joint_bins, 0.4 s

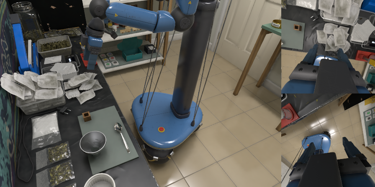R joints 23 -13 120 1 -102 -17, 347 -322 163, 9 -1 -100, -9 -100 0, 94. L joints -9 -4 109 -6 -86 17, 479 178 162, 34 5 -94, 16 -99 1, 68. Torso joints 775. Base. Camera 444 900 595, -20 -72 -66, -97 26 1

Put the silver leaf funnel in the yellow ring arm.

128 128 128 128 128 128 255 187 127 125 149 135 69 209 128 128 128 128
